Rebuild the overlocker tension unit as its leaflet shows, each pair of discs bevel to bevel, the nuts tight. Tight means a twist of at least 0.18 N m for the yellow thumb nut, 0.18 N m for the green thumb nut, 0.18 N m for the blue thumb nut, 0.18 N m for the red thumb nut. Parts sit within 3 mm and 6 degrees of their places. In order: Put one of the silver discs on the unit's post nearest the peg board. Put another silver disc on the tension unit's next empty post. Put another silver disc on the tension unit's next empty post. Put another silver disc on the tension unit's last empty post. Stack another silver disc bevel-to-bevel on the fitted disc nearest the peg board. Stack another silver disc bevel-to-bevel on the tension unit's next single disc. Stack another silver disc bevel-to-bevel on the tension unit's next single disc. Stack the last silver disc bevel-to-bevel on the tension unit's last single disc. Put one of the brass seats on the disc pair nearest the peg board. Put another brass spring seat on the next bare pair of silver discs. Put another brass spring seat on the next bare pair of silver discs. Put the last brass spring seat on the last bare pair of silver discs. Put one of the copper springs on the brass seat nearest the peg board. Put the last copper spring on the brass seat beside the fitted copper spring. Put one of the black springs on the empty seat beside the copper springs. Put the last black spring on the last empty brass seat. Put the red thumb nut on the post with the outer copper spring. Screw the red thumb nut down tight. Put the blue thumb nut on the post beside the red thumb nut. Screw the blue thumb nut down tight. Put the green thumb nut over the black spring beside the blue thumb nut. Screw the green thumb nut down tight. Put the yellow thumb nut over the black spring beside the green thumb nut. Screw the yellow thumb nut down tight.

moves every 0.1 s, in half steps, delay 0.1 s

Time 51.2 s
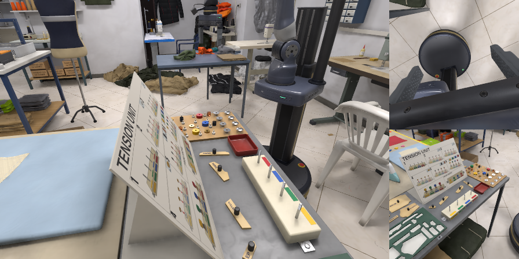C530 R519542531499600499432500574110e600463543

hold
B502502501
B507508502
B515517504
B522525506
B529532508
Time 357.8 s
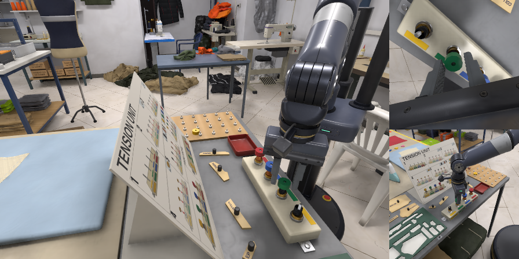C530 R551589339500600499404500529033e591491403

R500498502500390500500
R500498502500390502500
R500500504500390502500
R500498504500390500500
R500498502500390500500
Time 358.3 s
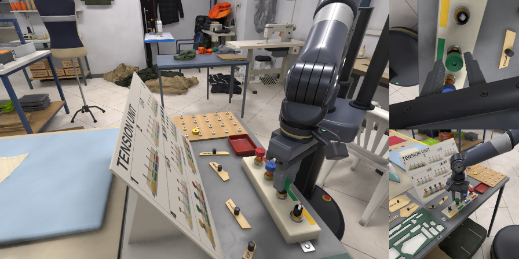C530 R551589339500600499426499432033e591491403

R500498502500392500500
R502500502500390500500
R500498502500390500500
R500498502500390500500
R500498502498398500500
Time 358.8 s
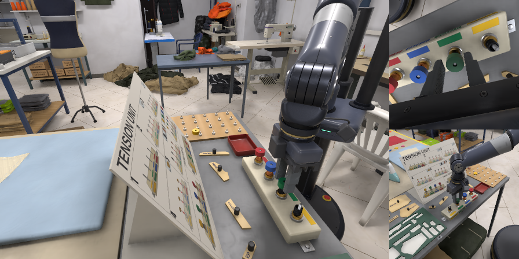C530 R551589339500600500520499402033e591492403

R502498502498436500500
hold
hold
R500498504500500500493
hold
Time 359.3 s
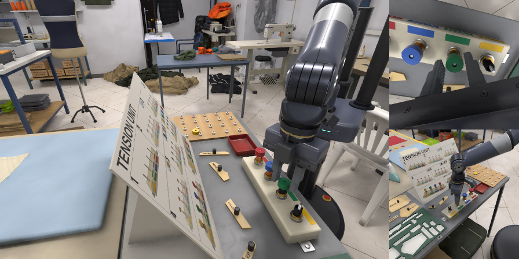C530 R551589339500600499564499423033e591491403

hold
hold
hold
R500498502500500500493
R498498504500500500493
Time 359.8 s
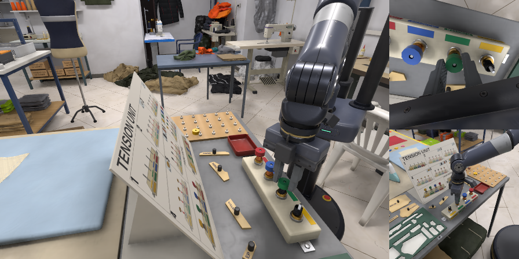C530 R551589339500600499564499423026e591491403

hold
R498498504500500500493
R498498504500500500504
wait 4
R498498504500546500500
R498498504500592500500
R498498504500610500500
R498498504500612500500
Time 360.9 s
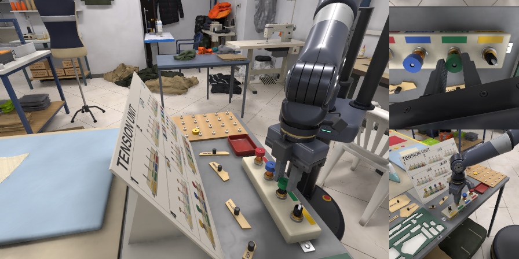C530 R551589339500600499536499407025e591492403

R498498504500610500500
R498498504500612500500
R498498506500610500500
R498498506500610500500
R498498506500610500500
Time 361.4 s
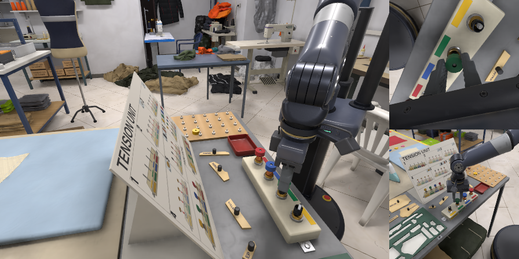C530 R551589339500600499439499421025e591492403

R498498506500610500500
R500498508500612500500
R500498508500610498500
R500498508502610498500
R500498508502610498500
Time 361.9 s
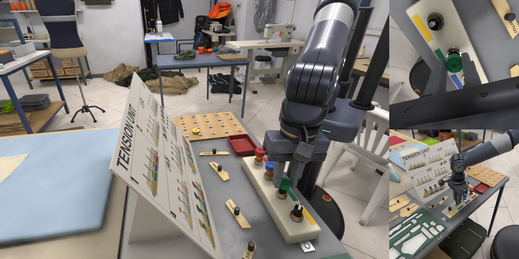C530 R551589339500600498401500511025e591491403

R500498508500612498500
R502498508500612498500
R502498506500612498500
R502498506500610498500
R502498506500610498500
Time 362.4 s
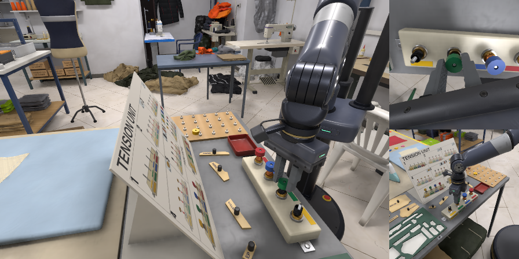C530 R551589339499600499458501591025e591491403

R502498506500612498500
R502498506500612498500
R502498504500612498500
R502498504500612498500
R502498504500610498500
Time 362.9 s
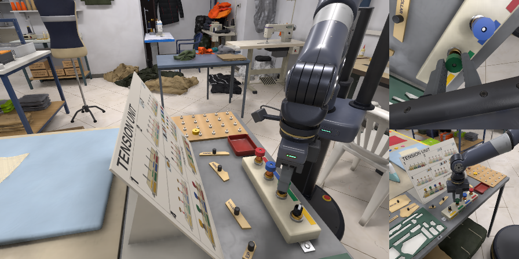C530 R551589339500600499555501583025e591492403

R502498504500596498500
R502498504500584500500
R502498502500578500500
R502498502500572500500
R500498502500546500500
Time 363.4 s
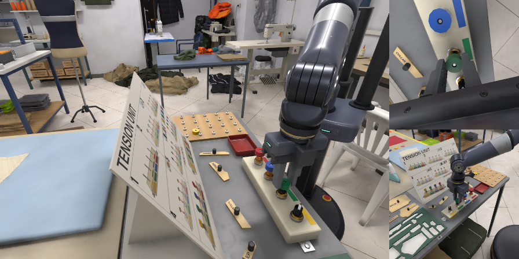C530 R551589339500600499599500513026e591492403

R500498504498518500504
hold
hold
hold
hold
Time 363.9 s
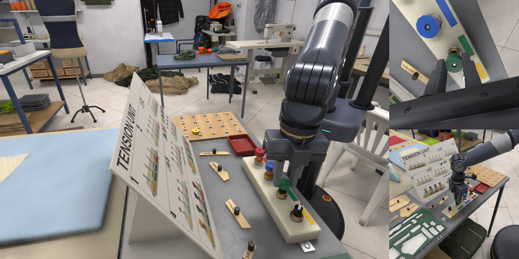C530 R551589339500600498600500493026e591491403

R500498502502500500510
R500498502502500500509
R500500502500500500500
hold
hold
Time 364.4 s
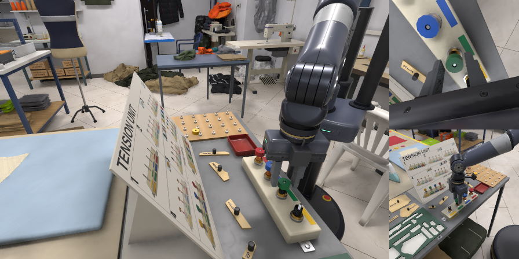C530 R551589339500600499600500493035e591492403

hold
R500480502
R498460506
R486446526500494500500
R471448550500488500500
R457468574500484500500
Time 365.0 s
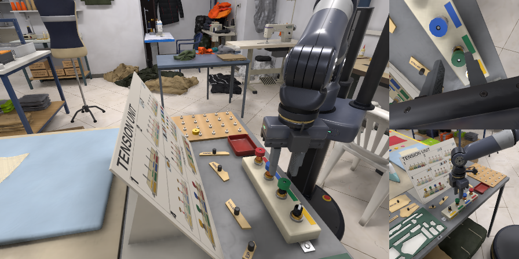C530 R549581343500600499600500496035e591488406

R447490589500482500500
R441502597500484500500
R443504595500484500500
R443510595500484500500
R443516593500484500500
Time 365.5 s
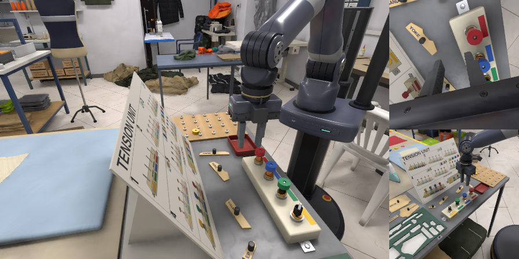C530 R534580367500600499599500511035e587482419

R443520595502484500500
R445522593502482500500
R445526593500482500500
R445528591500484502500
R445528593500484502500
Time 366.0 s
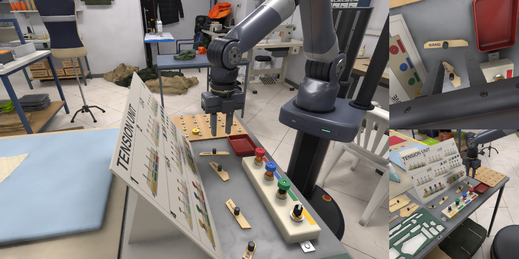C530 R519586392500600499596500527035e579481429

R447526591500484500500
R451524583502486500500
R455520572502488502500
R465516558500490502500
R476512546500492500500
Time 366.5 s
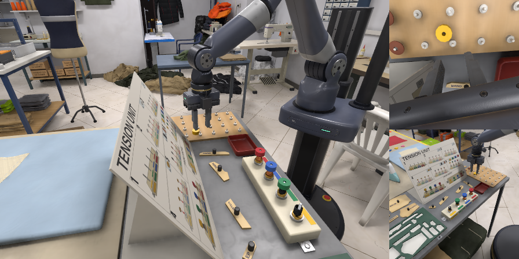C530 R505593414500600499592501540035e570485438

R482508532500494500500
R488506522500496500500
R494502514
R496500510
R498500504
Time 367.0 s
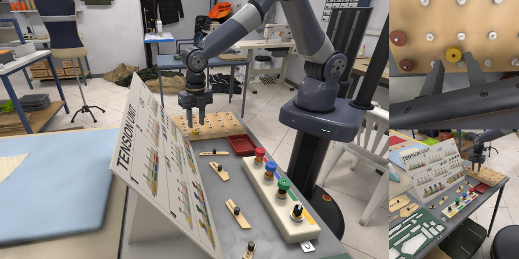C530 R501595420500600499590501543035e566487441

hold
hold
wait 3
R504498498
hold
hold
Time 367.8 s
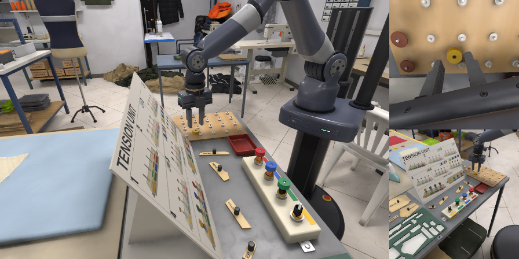C530 R501595420500600499590501543035e566487441

hold
R502510500500498502500
R502522500
R500528500
R500526502
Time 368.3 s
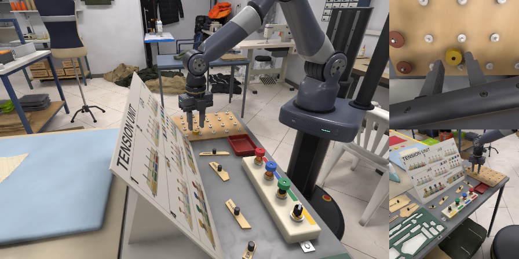C530 R501598420499600499590501544035e565488441

R500518502
R502510500
R502504500
hold
hold
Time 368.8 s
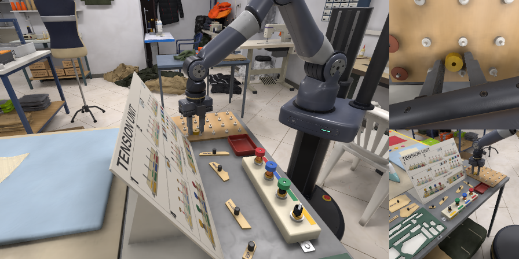C530 R501602420499600499590501544035e563490440

R500498502500500500493
hold
R502498500500500500493
hold
R502498500500500500493
hold
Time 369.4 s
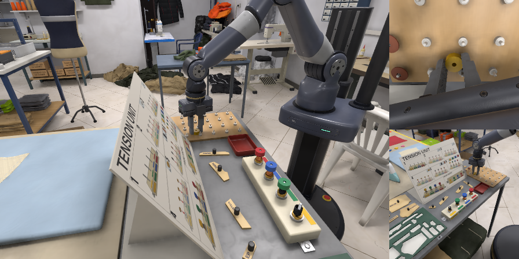C530 R501602420499600499590501544025e563490440

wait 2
R500482502
R500464500500498500500
R502452498500490500500
R506450494500478500500
R512456484500470500500
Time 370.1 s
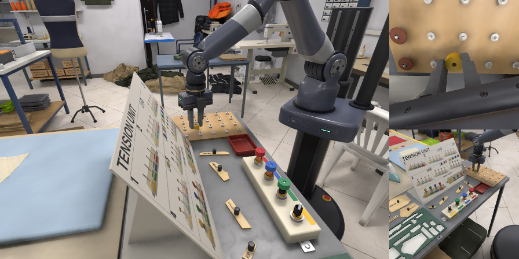C530 R501594420499600499587501549025e566487441

R516464472500464500500
R520476464500462500500
R524484460500462500500
R526490458500464500500
R524490458500464500500
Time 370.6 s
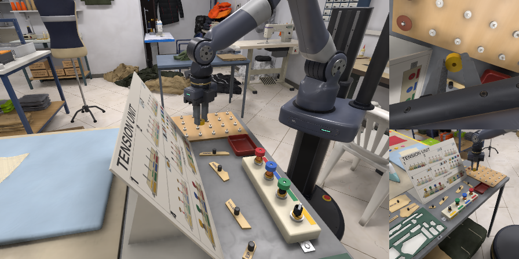C530 R506587411499600499566501575025e572483439

R524488458500462498500
R524488458500462498500
R524490456500462500500
R524490458498464500500
R524490458498464500500
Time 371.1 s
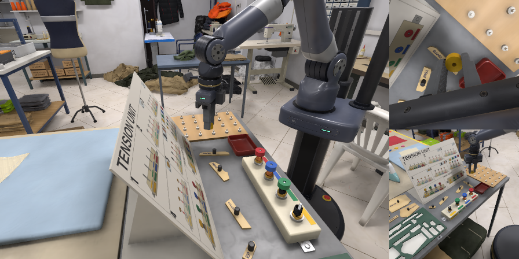C530 R512585399500600500536501593025e575482434

R524490458500462500500
R524490458500462500500
R524488458500464500500
R524488458500464500500
R524490458500462500500
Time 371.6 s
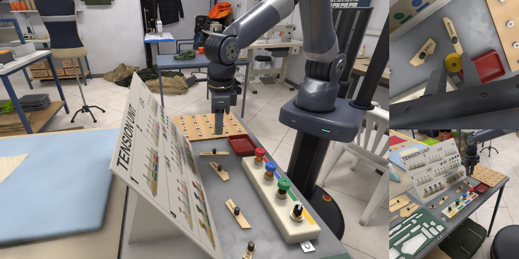C530 R519582387500600499502501600025e579481429

R524490458498462500500
R526490458498462500500
R524488458500464500500
R524488458500464500500
R524490458500464500500
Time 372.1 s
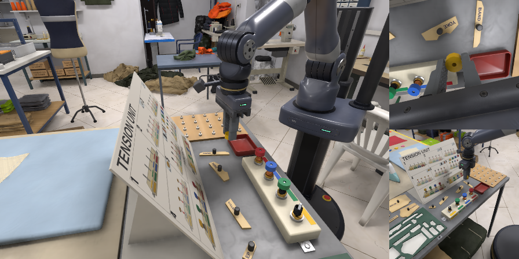C530 R525579376500600499467501594025e582481424

R524490458500462500500
R524490458500462500500
R524490458498462500500
R524492458498464500500
R524492458500464500500
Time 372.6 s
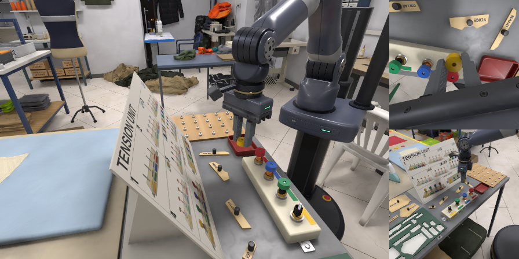C530 R532577364500600499436501577025e585483419

R524492458500462500500
R526492458500462500500
R524494458500464500500
R524496458500464500500
R524496458500462500500
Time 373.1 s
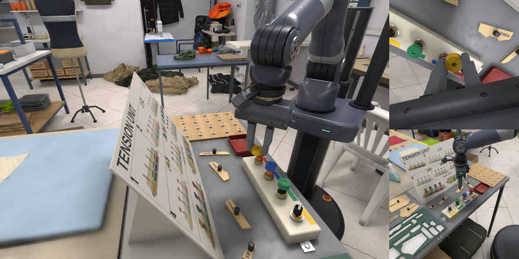C530 R538576352500600499414500551025e588485413

R524496458498462500500
R524496458498462500500
R524498460500464500500
R524498458500464500500
R524496458500464500500
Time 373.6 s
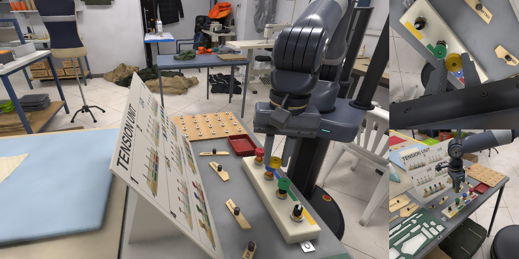C530 R545575340500600499401500517025e590489407

R524496460500464500500
R524498458498462500500
R524498460498464500500
R522496462500466500500
R518496472500474500500
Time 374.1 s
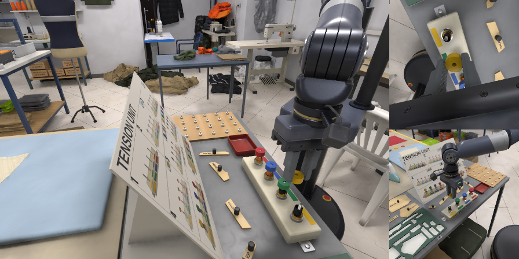C530 R551575328500600499401500483025e592494400

R512498480500482500500
R508498488500488500500
R504498494500492500500
hold
hold
